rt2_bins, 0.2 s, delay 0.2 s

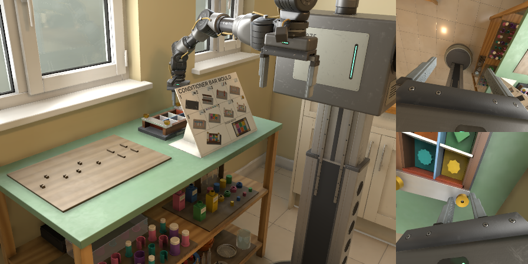R -90 -831 82, 0 0 -100, 52 -85 0, 35. L 456 34 452, 0 0 -100, 0 -100 0, 110. Base. Camera 1254 439 693, -71 -60 -38, -65 76 2

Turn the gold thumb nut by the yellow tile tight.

0 128 128 128 128 128 116 208 128 128 128 128 128 128 0 128 128 128
